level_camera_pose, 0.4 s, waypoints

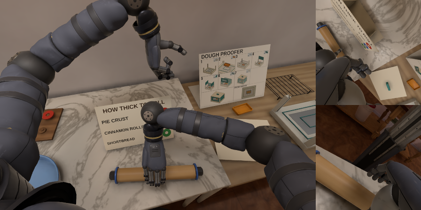R 4 577 185, -1 100 0, 8 0 -100, 84, tips 15 -3 124, 21 96 126, 4 96 126, -12 96 122, -28 96 106. L 59 298 427, 85 50 16, 46 -86 24, 64, tips 15 -7 124, 23 -86 125, 6 -86 125, -10 -40 66, -21 -39 60. Base. Camera 658, 0 77 64, 100 0 0
R501644296499600500508500400084t500500500i500500500m500500500r500500500l500500500 L515574357585550516546414524064t500500500i500500500m500500500r500500500l500500500 B500500500

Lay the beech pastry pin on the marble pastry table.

R501638296499600500508500400083t500501500m500501500l500501500 Lm500499500
